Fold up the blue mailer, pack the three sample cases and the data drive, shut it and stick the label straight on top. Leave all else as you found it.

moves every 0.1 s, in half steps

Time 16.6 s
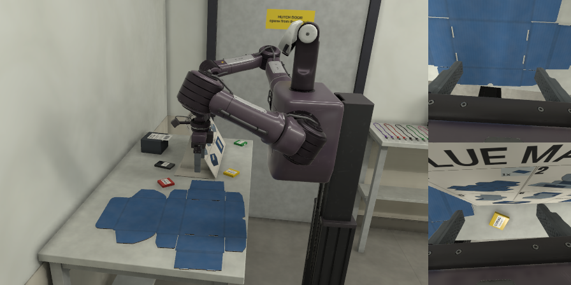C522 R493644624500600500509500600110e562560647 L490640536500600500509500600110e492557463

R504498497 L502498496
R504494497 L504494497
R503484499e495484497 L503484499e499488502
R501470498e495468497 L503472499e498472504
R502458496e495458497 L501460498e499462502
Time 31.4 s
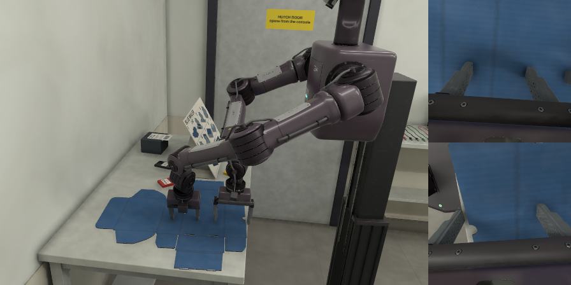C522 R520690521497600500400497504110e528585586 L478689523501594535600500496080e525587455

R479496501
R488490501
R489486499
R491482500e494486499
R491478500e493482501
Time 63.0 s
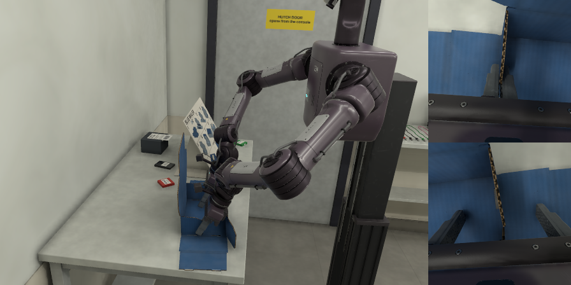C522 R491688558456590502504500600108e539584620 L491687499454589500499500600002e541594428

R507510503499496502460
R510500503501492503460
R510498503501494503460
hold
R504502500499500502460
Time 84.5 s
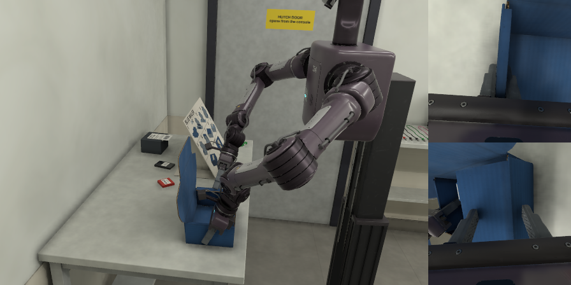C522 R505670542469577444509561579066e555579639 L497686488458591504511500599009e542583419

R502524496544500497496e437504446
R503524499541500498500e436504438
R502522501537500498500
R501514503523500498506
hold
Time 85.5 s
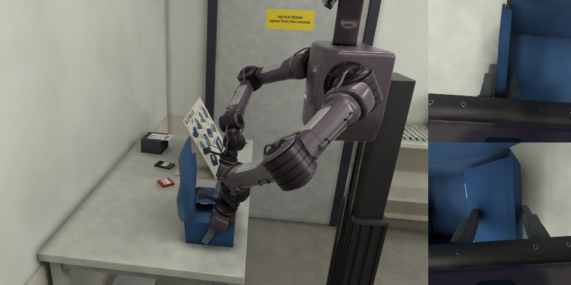C522 R505676541471593476510528596063e541580626 L497686488458591504511500599009e542583419

hold
R504510506516500499494
R503520508530500497484
R502524505533500496500
R503526508529500496477
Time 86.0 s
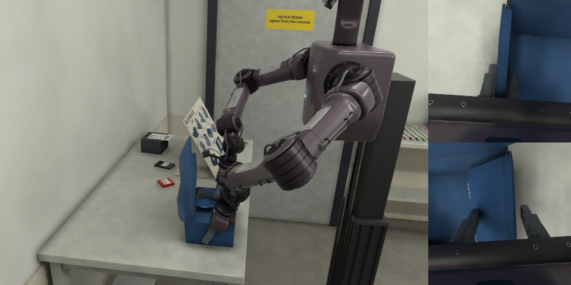C522 R505679542473596492510511599062e536582616 L497686488458591505511500599009e542583419

R506528510521500493500
R510530511512500488481e487508463
R506530510505500485500
R502528510501500485482
R502516514498500490500
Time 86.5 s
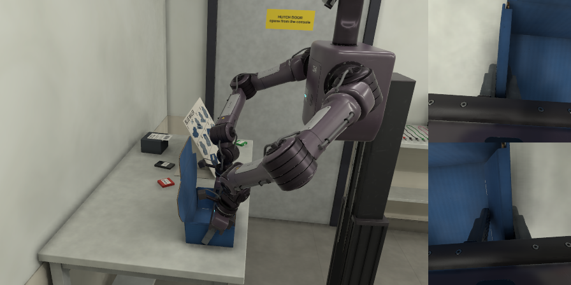C522 R506687544485599502511500599028e533585608 L497686488458591505511500599009e542583419

R502508519
R504508515
hold
hold
R504508511504500500490
R504506511504500500490
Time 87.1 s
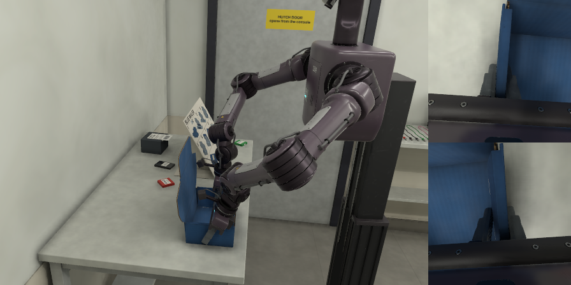C522 R506687545486599500511502599021e534584610 L497687489458591505511500599009e542583419

R502506510504500500490
hold
hold
R504506506503500499492
R503506504500500500493
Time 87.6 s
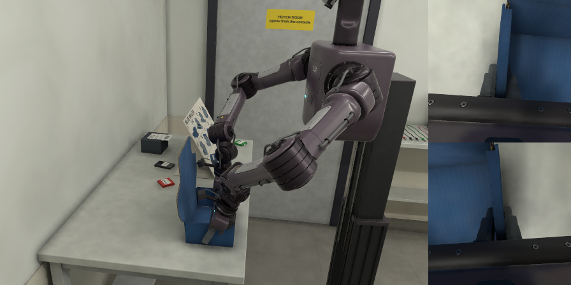C522 R506687546486599501511500599013e533584610 L497686488458591504511500599009e542583419

R503506504502500501494
R503506504502500501494
hold
R502504501500500500495
R502504501500500500495
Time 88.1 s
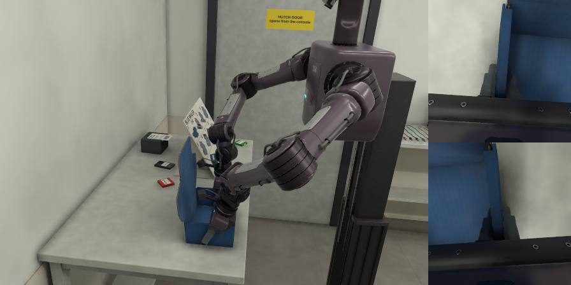C522 R506687546486599502511500599009e533585610 L497686488458591505511500599009e542583419

R502504501500500500495
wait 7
L503496504
hold
L503496504
hold
hold
R500502504501500507508 L503498504502500501508
R497500505501500516500
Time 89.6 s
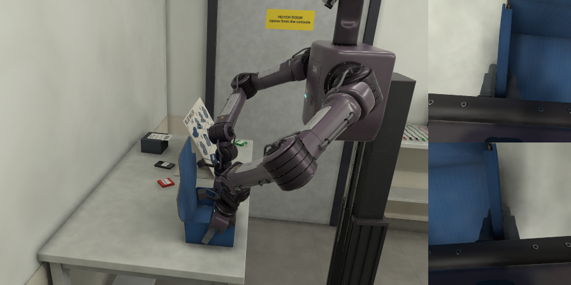C522 R506687547485599501511500599009e534584610 L497686488458590504511500599009e542583419

R493502505503500530500
R489504504503500539500
R494508504502500537500 L505504504
R496510503503500530500e513518506 L504512506502500505500
R502512501503500521500e512518503 L504514506501500507500
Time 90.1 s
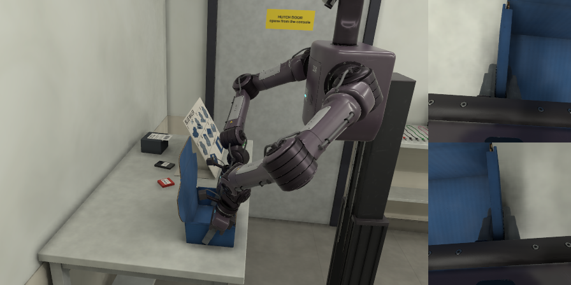C522 R503687547460591505511500599010e536587613 L497687489457590505511500599010e542583419

R504516502501498516500e506512501 L505516504500500509500
R504516500501498516500e503508499 L502518505502500514500
R504514500501498516518e503508499 L502516505502500514518
R507504499499498506500e505506504 L506506505501500503500
R512494499500498496500e505506504 L511494505500500491500
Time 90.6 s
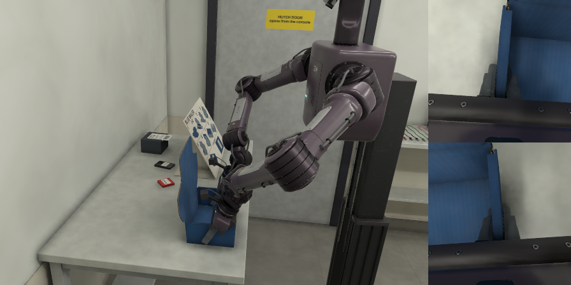C522 R503687548457590505511500599010e538589615 L497687489456590505511500599015e542584419

R507490499499498497500e502500501 L505492503498500495500
R501484498 L502486501
R502452501 L503454499
R503416499 L503416499
R503402499e508498511 L502402501
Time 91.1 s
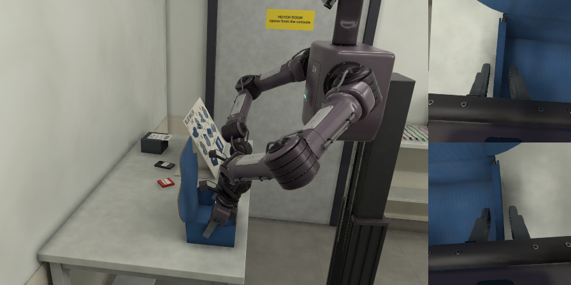C522 R504677547458591504510500599028e539587617 L498676489458591505511500599028e543580417

R500408500 L500408500
R498444504 L500444500
R499480502 L500482500
hold
hold
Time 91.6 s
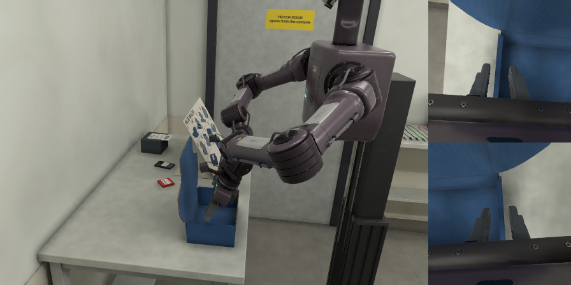C522 R504664547458591504510500599028e539587618 L497664489458591505511500599028e543577415

R517502548498512495540
R529506596495522491540
R534510614494524490540
R535512612494524488540e564470580
R532516609496524489540e563466568
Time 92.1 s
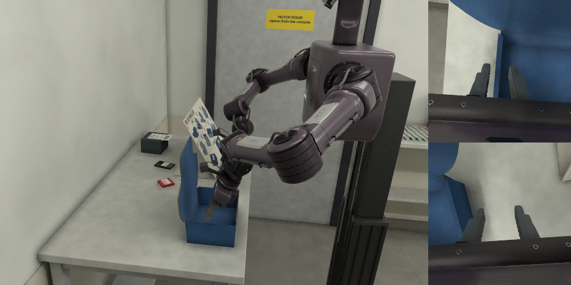C522 R511666570466594507528503596052e553582635 L498664490458591504511500599028e543577415

R529518605498522490534e569466564
R531520606498520490500e573464555
R531520606499518493500
R531518606499516493500
R533518607497516492500
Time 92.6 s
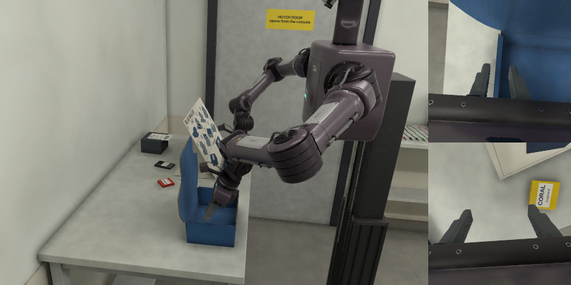C522 R518671597475596511544501590084e573572650 L498664489458591504511500599028e543577415

R533518607497520492500
R530516599497522492500
R519508558498514495500
R506500516
R501498498
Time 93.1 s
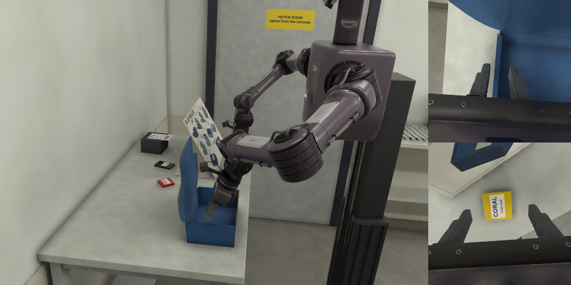C522 R525675620483598511557500582086e584566654 L498664490458591504511500599028e543577415

hold
hold
hold
hold
R504500497
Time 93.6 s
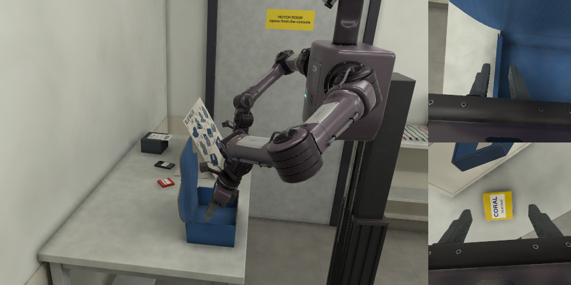C522 R525675619483598512557500582086e584566654 L498664490458591504511500599028e543577415

hold
R504498497
hold
hold
R500526496
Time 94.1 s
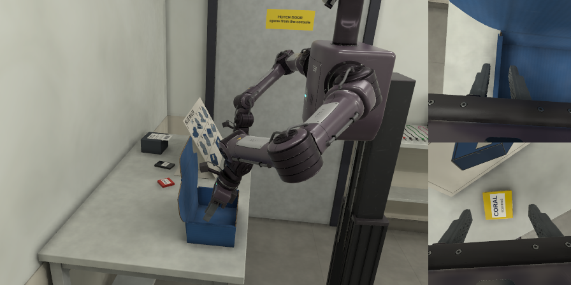C522 R525676619483598512557500582086e584566654 L498664490458591504511500599028e543577415

R497550492
R499548493
R499534497
R501528498500502500500
R503526499
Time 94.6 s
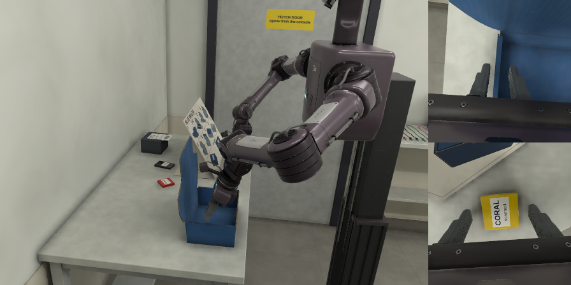C522 R525687618483598512558500582086e580572652 L497664490458591504511500599028e543577415

R503516499
hold
hold
R503498499502500501460
R503498499502500501460
R504498497500500500460
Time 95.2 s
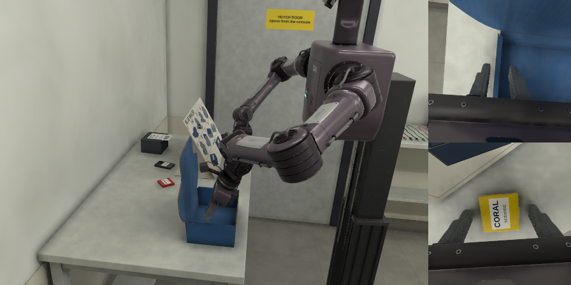C522 R525689618483598512558500581086e579573651 L498664490458591504511500599028e543577415

R501498498
R501498498500500500460
R501498498500500500460
R503498499500500500490
R503498499500500500490
R503498499500500500490
hold
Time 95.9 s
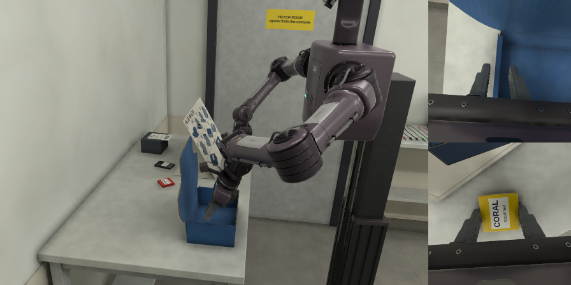C522 R525689618484598512558500581055e579573651 L498664490458591504511500599028e543577415

R501492498
R501458498
R500420500
R503404499
R503410499
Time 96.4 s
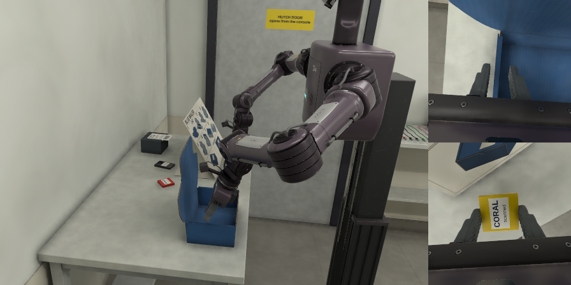C522 R525672618483598512558500581055e584566654 L498664490458591504511500599028e543577415

R503444499
hold
hold
hold
hold
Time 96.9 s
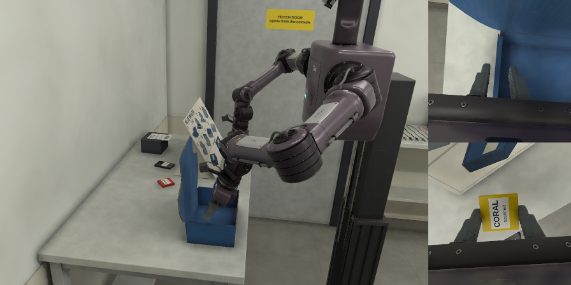C522 R525668618484598512558500581055e585564654 L497664490458591504511500599028e543577415

hold
R491488449499464502500e478504496
R479480401497428501500
R472480382498418499500
R474486383498418499500
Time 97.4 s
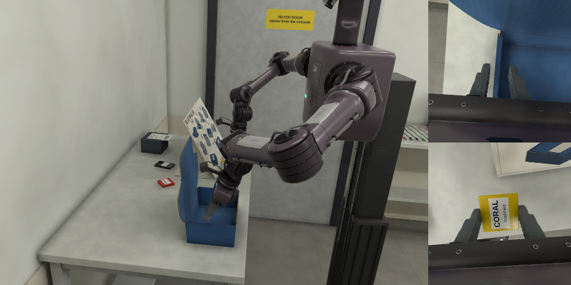C522 R519665598480598501511501599055e578567652 L498664490458591504511500599028e543577415

R473486385502418501500
R477484387504418502500
R479480388504420500500e411522450
R480474390507422499500
R482476389508422497500
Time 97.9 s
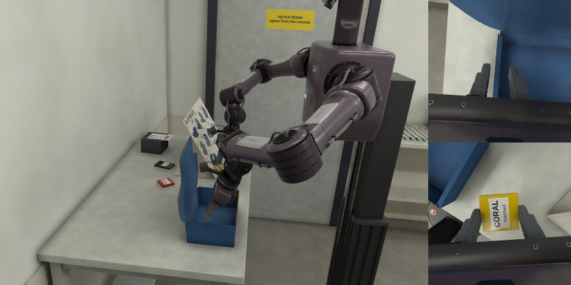C522 R512659567484598491437497578055e555574641 L498664490458591504511500599028e543577415

R483482388506424496500
R483496388502428496500
R483510388495432497500e436510416
R484524390492434498500e450514420
R485530402491440500500e460516425
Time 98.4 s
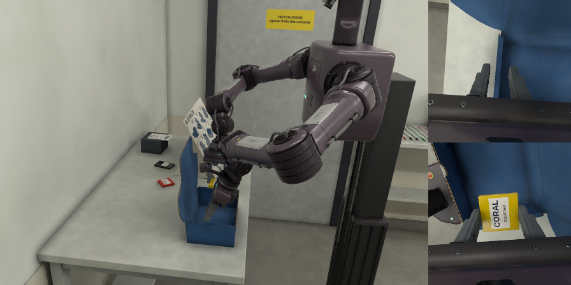C522 R507661539495599484404500527055e535578618 L497664489458591504511500599028e543577415

R493520441493466501500e480510455 Le494496504
R500504482495490502500
hold
hold
hold
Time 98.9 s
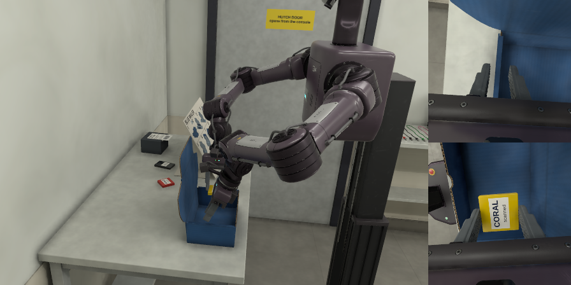C522 R506664531498598479401500511055e532579613 L498664489458591504511500599028e542576415

hold
R499500502
hold
hold
hold
R503530504
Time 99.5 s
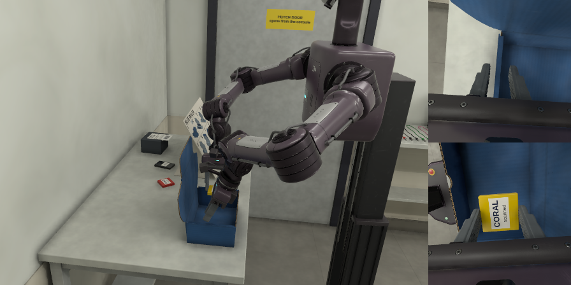C522 R505664531498598479401500512055e533579613 L498664489458591504511500599028e542576415

R502562505
R503574504500500500500
R501570503 L499496497500502500540
R502560501 L487484485500518500540
R502548501 L472472471497534501540
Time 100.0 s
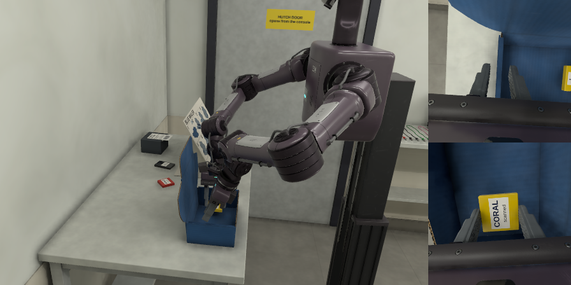C522 R505682532498598479401501511055e535587610 L496663488459591507517500599028e544574413

R503534499 L465466463497544501540
R502522501500500500514 L463466462496548498540
R504512502500500500513 L461464466495552497535
R501496503 L461464470494556499500
R501454503e491476509 L465464472494558499500e497472496
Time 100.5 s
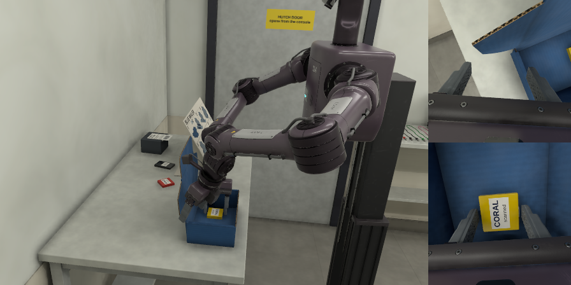C522 R505688532498598480401501512069e535590608 L485653478466592521560504580084e551566406

R501412503e485458517 L466464475495558497500
R504396502e487456518 L466460475496558500500
R506402510500500500518e492460521 L468456474496558500500
R519438553500498500500e515468552 L470454470496556503500
R532478600501496498500 L471452473497554505500
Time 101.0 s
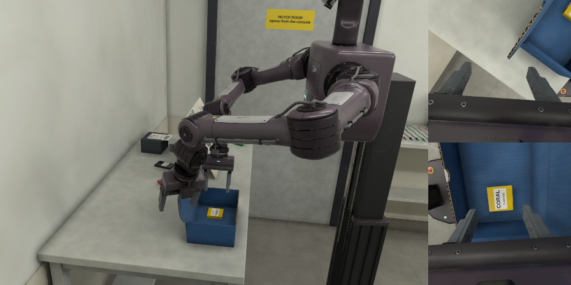C522 R506666533497598479401500511068e535579618 L476644471480593532591506540084e548559407

R536500619501496498500 L475454477494554504500
R534508623500496500500 L478460481491556505500
R532514622498496499500 L480468482488556503500
R531518619498496499500 L484472483487552500500
R532518618500496500500 L491484491492532498500
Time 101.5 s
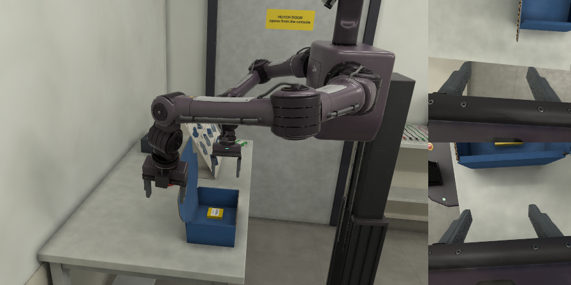C522 R516668569499598479400501507086e556574641 L468632464496595531598509483084e539552414

R532516618500496500500e575466552 L499494497497512501500
R535518617500496500500
R530518608502496501500
R522512566
R507504521
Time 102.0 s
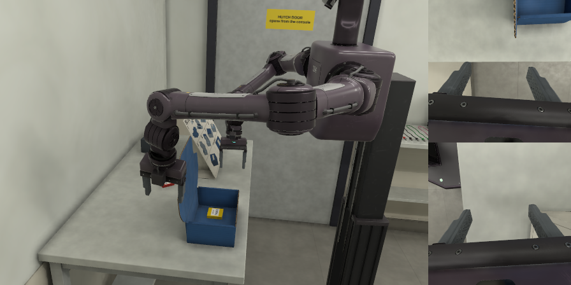C522 R524672597499598479400500504086e575566652 L468632464497595530597510478084e538552415

hold
hold
R501498498
hold
R504498500 L504498500
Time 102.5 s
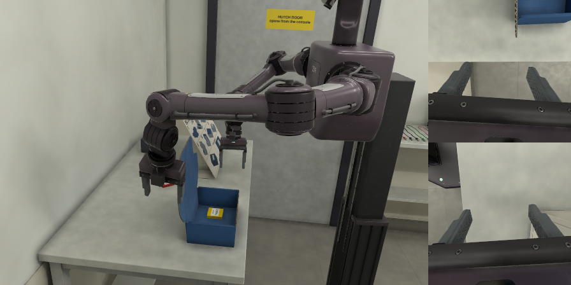C522 R524672597500598480400500504086e575566652 L468632463498595530597509478084e538552415

L505498498
R503498499
L503500499
hold
hold
B501498497
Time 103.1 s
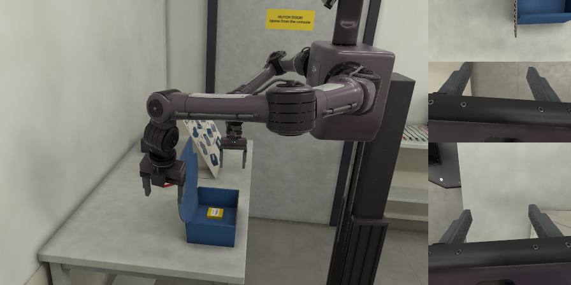C522 R524672597500598480400500504086e575566652 L468632463497595530597509478084e538552415

B506492490
B514484479
B521476468
B526468458
B531461450
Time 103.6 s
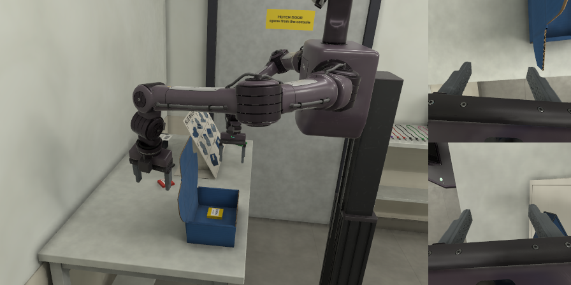C522 R523672616498598480401500513086e579567665 L455632487500595530595510469084e520552434

B536456443
B538452438
B539449436
B539449435
B539450435
